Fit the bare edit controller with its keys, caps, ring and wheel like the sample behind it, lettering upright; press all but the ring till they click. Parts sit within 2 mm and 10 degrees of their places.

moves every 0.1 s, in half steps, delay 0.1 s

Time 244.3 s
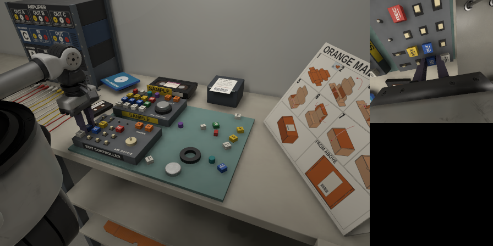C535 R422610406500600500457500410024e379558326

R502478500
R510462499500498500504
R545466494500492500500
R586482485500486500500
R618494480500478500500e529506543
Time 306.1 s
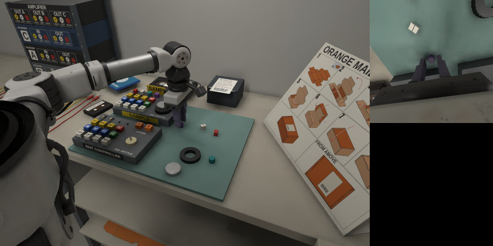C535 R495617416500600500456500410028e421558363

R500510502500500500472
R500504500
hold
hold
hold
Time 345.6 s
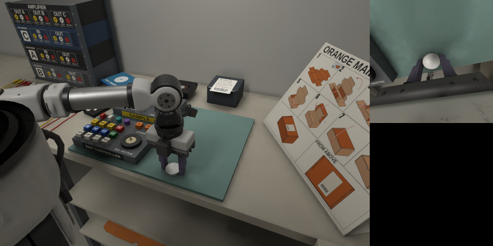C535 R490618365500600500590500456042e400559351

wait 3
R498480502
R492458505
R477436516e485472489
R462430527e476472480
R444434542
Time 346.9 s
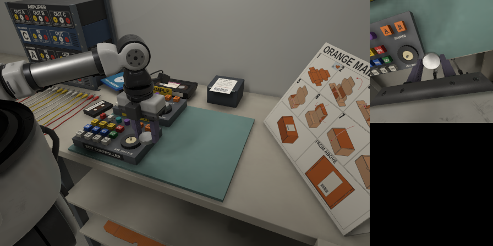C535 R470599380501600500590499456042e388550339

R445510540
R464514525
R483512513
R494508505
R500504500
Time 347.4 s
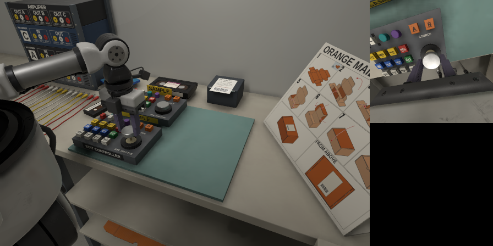C535 R459601388500600500590500456042e385551336

hold
hold
R500500500
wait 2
R500508500
R500518500
R500522500
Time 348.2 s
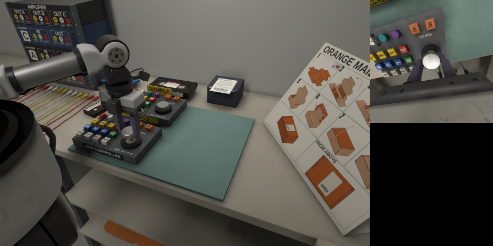C535 R459603388500600500590500456042e385552336

R500518500
R500516500
R500516500e498514498
R500512500e498514498
hold
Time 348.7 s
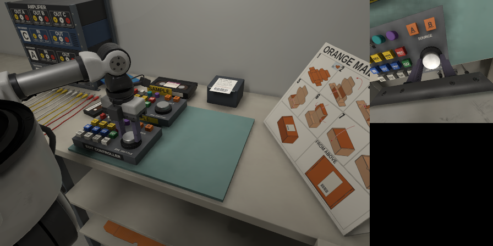C535 R460607388500600501590500456042e385554335

hold
hold
R500502500
R500500500500500500510
R500500500500500500506
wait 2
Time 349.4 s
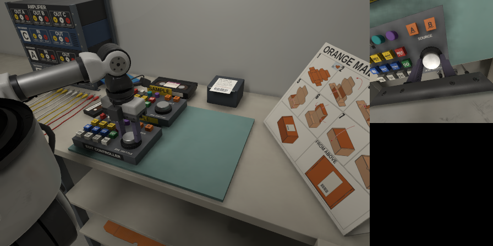C535 R459607388500600500590500456049e385554335

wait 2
R500498500
R500488500
R500478500
R500478500
R500486500
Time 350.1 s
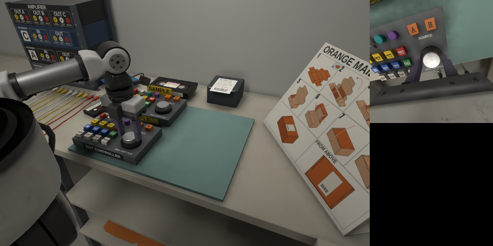C535 R460604388500600500590500456048e385553336

hold
hold
R500500500498500500465
hold
R500500500500500500500
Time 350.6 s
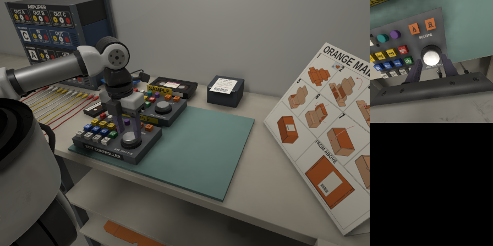C535 R460603388500600500590499455040e385552336

hold
hold
hold
R500502500
R500508500
R500514500
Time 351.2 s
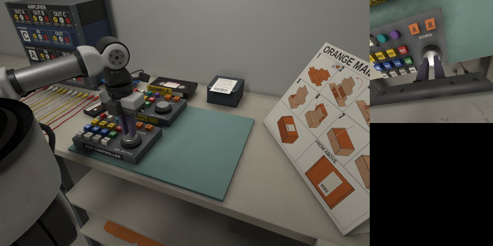C535 R459603388500600500590500456013e385552336

R500518500
R500518500
R500526500
R500532500
hold
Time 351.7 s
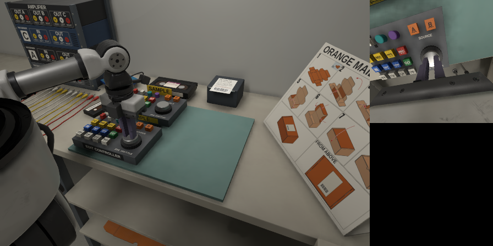C535 R460605388501600501590500456013e385553336

hold
R500516500
R500500500
R500482500
R498460498500500500540
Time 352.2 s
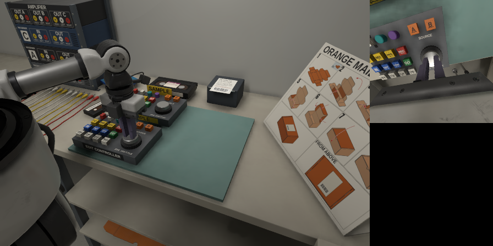C535 R460605388500600500590500456013e385552336

R497434492500500500540
R493420485500500500540
R488412475500500500540e488430477
R483412464500500500539e485424467
R481422460e485440465
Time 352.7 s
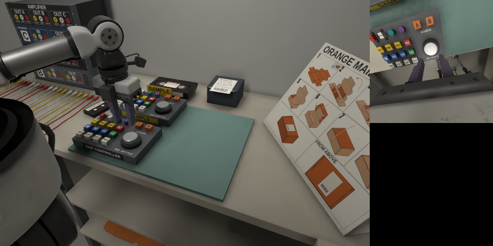C535 R458587384500600500590500456052e383539332

R483438464e487450465
R488462473e491450467
R491478483e496458476
R497492492
hold
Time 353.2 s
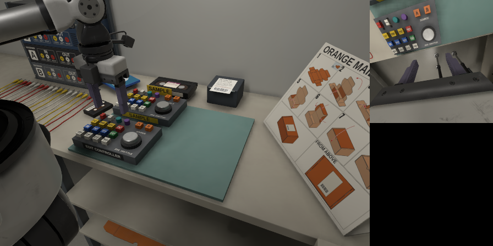C535 R454575377500600500590500456069e381529325

hold
R500500500
hold
hold
hold
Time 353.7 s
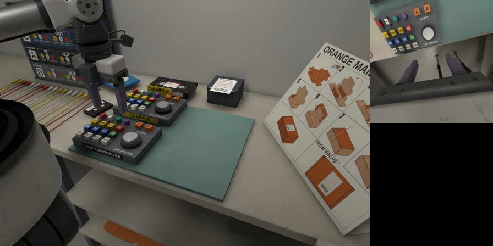C535 R454575377501600500590500456069e381529325

hold
hold
hold
hold
hold
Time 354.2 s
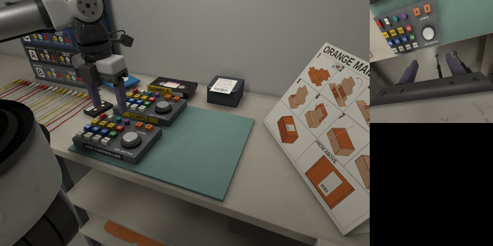C535 R454575377501600500590500456069e381529325

done
